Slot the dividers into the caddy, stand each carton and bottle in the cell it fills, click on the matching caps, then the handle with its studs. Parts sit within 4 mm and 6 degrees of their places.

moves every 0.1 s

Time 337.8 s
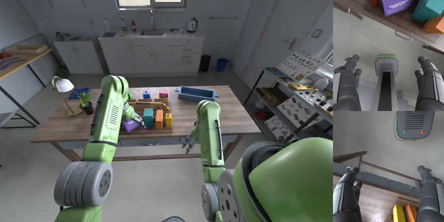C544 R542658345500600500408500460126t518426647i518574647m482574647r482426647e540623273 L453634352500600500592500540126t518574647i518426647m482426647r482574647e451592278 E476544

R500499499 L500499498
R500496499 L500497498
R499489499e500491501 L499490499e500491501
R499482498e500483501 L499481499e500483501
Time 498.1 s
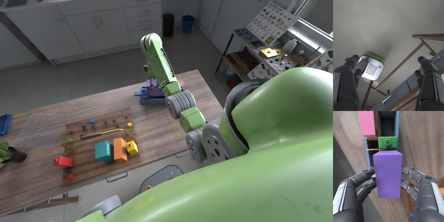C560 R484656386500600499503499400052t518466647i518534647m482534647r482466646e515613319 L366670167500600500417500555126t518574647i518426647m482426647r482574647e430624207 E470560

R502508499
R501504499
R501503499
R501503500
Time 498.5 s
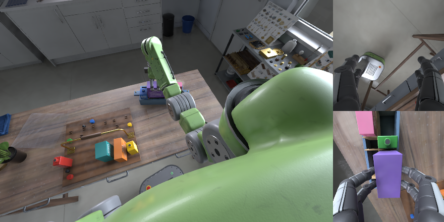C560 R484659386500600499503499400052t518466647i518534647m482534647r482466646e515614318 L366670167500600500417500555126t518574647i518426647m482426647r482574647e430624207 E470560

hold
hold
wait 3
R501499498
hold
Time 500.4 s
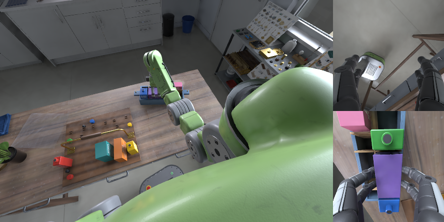C560 R484675386500600500503500400052t518466647i518534647m482534647r482466646e516622317 L366670167500600500417500555126t518574647i518426647m482426647r482574647e430624207 E470560

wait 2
Rt500504499i500494499m500494499r500506499
Rt500499500i500499500m500499500r500501500
Ri500501500m500501500r500499500
Rt500499500i500502500m500502500r500499500
Rt500498500i500502500m500502500r500498500
Rt500497500i500503500m500503500r500498500
Rt500496500i500504500m500504500r500495500
Rr500496500
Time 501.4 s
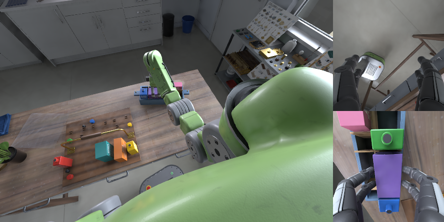C560 R484675386500600500503500400061t518461647i518538647m482538647r482462647e516622317 L366670167500600500417500555126t518574647i518426647m482426647r482574647e430624207 E470560

hold
hold
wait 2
R501487499t500495500i500506500m500506500r500495500
R500475497t500489500i500511500m500511500r500489500
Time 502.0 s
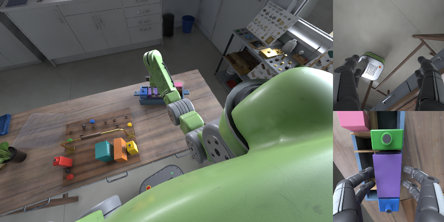C560 R484673386500600500503500400067t518459647i518541647m482541647r482459647e516622317 L366670167500600500417500555126t518574647i518426647m482426647r482574647e430624207 E470560

R495474487t500485500i500516500m500516500r500485500
R490480476499499500500t500483500i500517500m500517500r500483500
R484486464499498500500t500485500i500518500m500518500r500482500
R479492456500497500500t500488500i500513500m500513500r500487500
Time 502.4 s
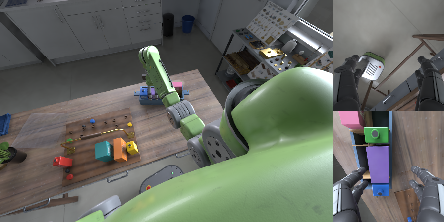C560 R479664377500600500504500400108t518438647i518562647m482562647r482438647e515620311 L366670167500600500417500555126t518574647i518426647m482426647r482574647e430624207 E470560

R477495452500497500500t500493499
R476495451499497500500
R477495452t500499500
R477495452499498500500
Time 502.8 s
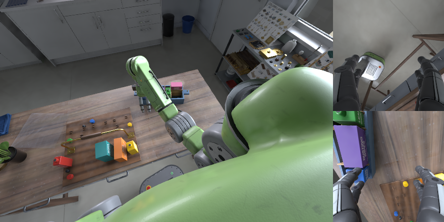C560 R469662357500600501508501400122t518431646i518569647m482569647r482431647e514623299 L366670168500600500417500555126t518574647i518426647m482426647r482574647e430624207 E470560

R477496452499497500500
R477496451499497500500
R477495451499497500500
R477495452498497500500
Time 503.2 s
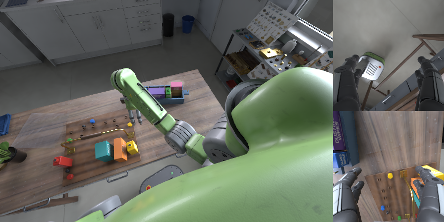C560 R458660336500600501512501401122t518431647i518569647m482569647r482431647e514623289 L366670168500600500417500555126t518574647i518426647m482426647r482574647e430624207 E470560

R477495452498497500500
R478495452499497500500
R478495452
R478496452499498500500
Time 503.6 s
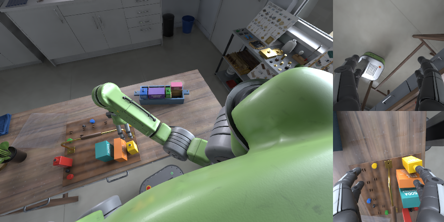C560 R448657316500600501516501401122t518431647i518569647m482569647r482431647e512622282 L366670168500600500417500555126t518574647i518426647m482426647r482574647e430624208 E470560

R477499453499497500500
R478504455499497501500
R483513462499498501500
R488520472499498501500
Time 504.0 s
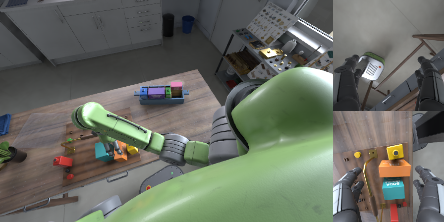C560 R439660297500600501519500402122t518431647i518569647m482569647r482431647e508625278 L366670168500600500417500555126t518574647i518426647m482426647r482574647e430624208 E470560

R493522485
R498519494
R501511498
hold
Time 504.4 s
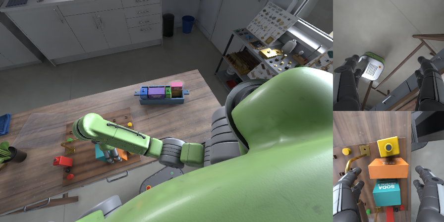C560 R436668293500600500520500402122t518431647i518569647m482569647r482431647e507631277 L366670168500600500417500555126t518574647i518426647m482426647r482574647e430624208 E470560

hold
R501499500500500500500
hold
R501504500
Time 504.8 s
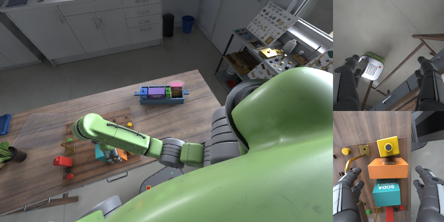C560 R436668293500600500520500402122t518431647i518569647m482569647r482431647e507631277 L366670168500600500417500555126t518574647i518426647m482426647r482574647e430624208 E470560

R502512500
R502517501500499500500e503507499
R502517500e503505499
R502512500
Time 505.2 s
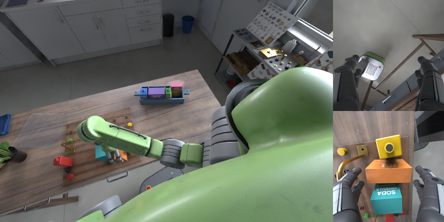C560 R436674293500600500521500402122t518431647i518569647m482569647r482431647e508634276 L366670168500600500417500555126t518574647i518426647m482426647r482574647e430624208 E470560

hold
hold
hold
Rt500506500i500495500m500495500r500505500
Rt500511500i500490500m500490500r500510500
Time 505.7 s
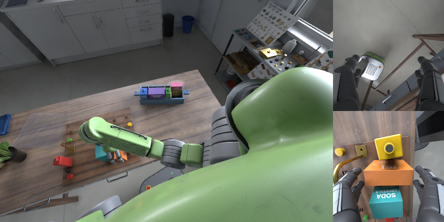C560 R436675293500600500521500402119t518433647i518568647m482568647r482433647e509634276 L366670168500600500417500555126t518574647i518426647m482426647r482574647e430624208 E470560

Rt500511500i500489500m500489500r500511500
Rt500499500i500499500m500499500r500501500
Rt500501502i500495502m500495502r500505502
Rt500506502i500489503m500489503r500511503
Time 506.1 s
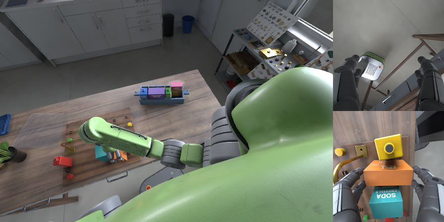C560 R436675293500600500521500402107t518439648i518561648m482561648r482439648e509634276 L366670168500600500417500555126t518574647i518426647m482426647r482574647e430624208 E470560

R501498500i500487502m500487502r500513502
R501495500
R501489500
R501482499i500490501m500490501
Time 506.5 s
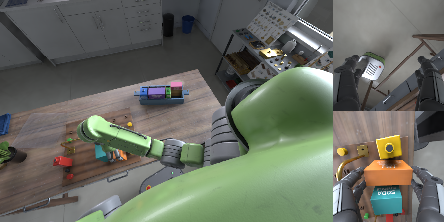C560 R436672293500600500521500402104t518440648i518559648m482559648r482440648e508633276 L366670168500600500417500555126t518574647i518426647m482426647r482574647e430624208 E470560

R502478499
R501477500
R501483500
R501491500
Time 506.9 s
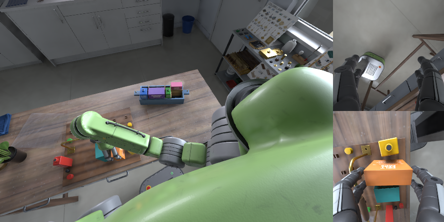C560 R436664293500600500521500402104t518440648i518559648m482559648r482440648e507628277 L366670168500600500417500555126t518574647i518426647m482426647r482574647e430624208 E470560

hold
hold
hold
hold
R501485499
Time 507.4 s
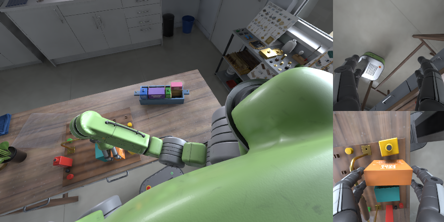C560 R437663293500600500521500402104t518440648i518559648m482559648r482440648e507627277 L366670168500600500417500555126t518574647i518426647m482426647r482574647e430624208 E470560

R501470499
R503461500502500505500
R504459501503500511500
R508461505504498514500
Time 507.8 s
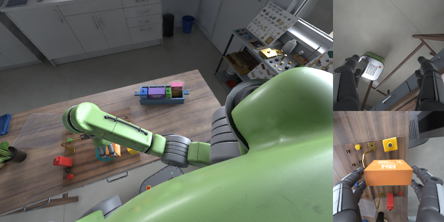C560 R437647293489599503521505402104t518440648i518559648m482559648r482440648e510620276 L366670168500600500417500555126t518574647i518426647m482426647r482574647e430624208 E470560

R513466511505495515500
R519474520507491513500
R525482528509489510500
R529491534511487506500
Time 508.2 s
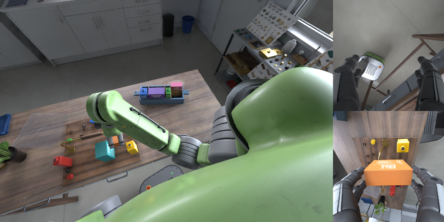C560 R445636303470595511532521408104t518440648i518559648m482559648r482440648e519624276 L366670168500600500417500555126t518574647i518426647m482426647r482574647e430624208 E470560

R531497538511485501500
R531501541511485496500
R530504543510485494500
R528506544508485492500
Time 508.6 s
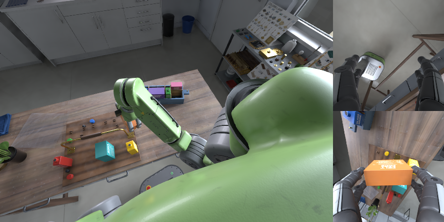C560 R458637321471594518554532422104t518440648i518559648m482559648r482440648e527625276 L366670168500600500417500555126t518574647i518426647m482426647r482574647e430624208 E470560

R527506545507485490500
R525505545506485489500
R524504546504485489500
R522504546501485489500e488487523
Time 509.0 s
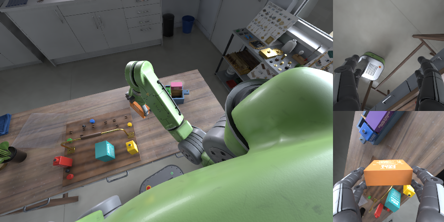C560 R468639341481597518575526439104t518440648i518559648m482559648r482440648e526619280 L366670168500600500417500555126t518574647i518426647m482426647r482574647e430624208 E470560

R519504545498485489500e485487528 Le500500500
R517504545496486489500
R516504544495486490500
R513504541493487491500
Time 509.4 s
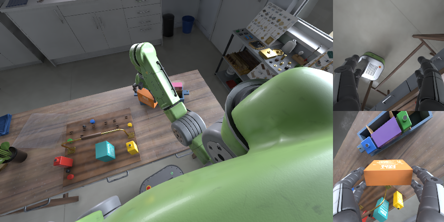C560 R476642359494600508589509455104t518440648i518559648m482559648r482440648e520612294 L366671168500600500417500555126t518574647i518426647m482426647r482574647e430624207 E470560

R512503538492487492500
R512502541495486495500
R512503545498485497500
R512504550500484499500
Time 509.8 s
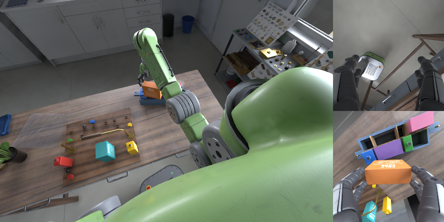C560 R480644377501600499597499475104t518440648i518559648m482559648r482440648e515603310 L366671168500600500417500555126t518574647i518426647m482426647r482574647e430624207 E470560

R511504551501483500500
R509503548501484501500
R506503541501486501500
R504505530502490501500
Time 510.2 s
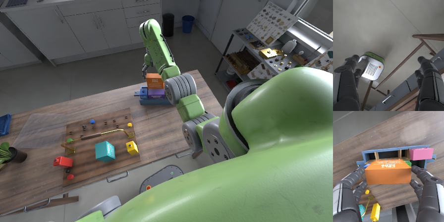C560 R484647396500600498600500498104t518440648i518559648m482559648r482440648e513597326 L366670167500600500417500555126t518574647i518426647m482426647r482574647e430624207 E470560

R503507519502493500500
R502505508
hold
hold
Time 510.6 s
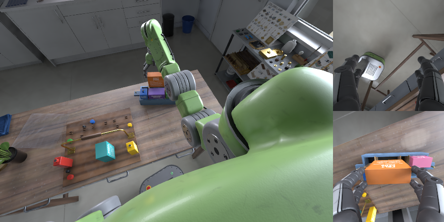C560 R484648400501600499600500502104t518440648i518559648m482559648r482440648e513596330 L366670167500600500417500555126t518574647i518426647m482426647r482574647e430624207 E470560

R500499499
hold
R499501499502500501500
R498505499503500501500
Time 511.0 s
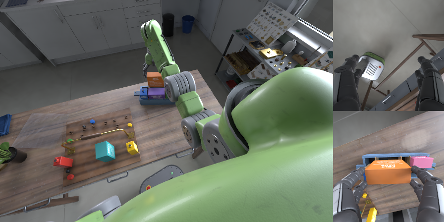C560 R484649400500600501600500502104t518440648i518559648m482559648r482440648e513597329 L366670167500600500417500555126t518574647i518426647m482426647r482574647e430624207 E470560

R499511499
R501516499
R501517499
R501515499
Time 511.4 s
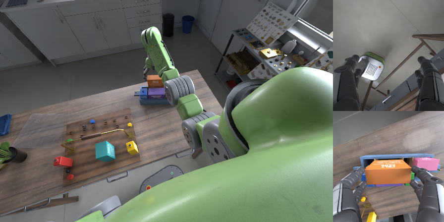C560 R483656400500600502600500502104t518440648i518559648m482559648r482440648e513601328 L366670167500600500417500555126t518574647i518426647m482426647r482574647e430624207 E470560

R501509499
R502505499
R501503499
R501502499
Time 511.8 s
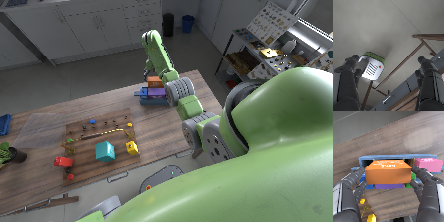C560 R483659400500600502600500502104t518440648i518559648m482559648r482440648e513603328 L366670167500600500417500555126t518574647i518426647m482426647r482574647e430624207 E470560

R501501499
hold
hold
hold
R502506499500500499500
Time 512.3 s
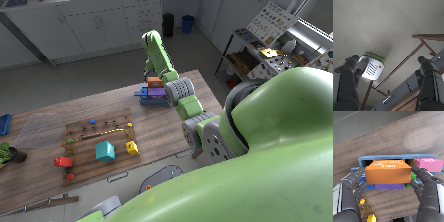C560 R483659400500600502600500502104t518440648i518559648m482559648r482440648e513604328 L366670167500600500417500555126t518574647i518426647m482426647r482574647e430624207 E470560

R503513499
R502518499
R501519500
R501521500
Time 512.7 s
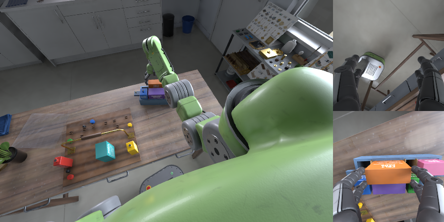C560 R484666400501600502600499502104t518440648i518559648m482559648r482440648e513607328 L366670167500600500417500555126t518574647i518426647m482426647r482574647e430624207 E470560

R501520500
R501517499
R501512499
R502506499
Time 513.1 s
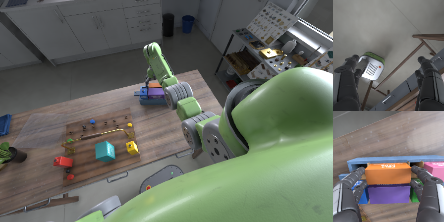C560 R484674400501600502600499502104t518440648i518559648m482559648r482440648e513610328 L366670167500600500417500555126t518574647i518426647m482426647r482574647e430624207 E470560

hold
R501500499
hold
Ri500493501m500492501r500508501
Rt500502500i500498500m500497500r500503500
Rt500499500i500501500m500501500r500499500
Rt500498500i500501500m500501500r500499500
Rt500498500i500501500m500501500r500498500
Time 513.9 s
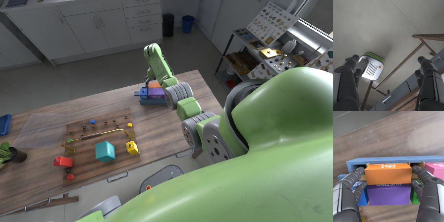C560 R484675400501600502600499502109t518437648i518562648m482562647r482438648e513610328 L366670167500600500417500555126t518574647i518426647m482426647r482574647e430624207 E470560

Rt500498500i500502500m500502500r500498500
Rt500498500i500502501m500502501r500498501
hold
Rt500498500i500501500m500501500r500499500
Rt500498499i500502499m500501499r500499499
Rm500502499r500498499
Ri500502499m500502499r500498499
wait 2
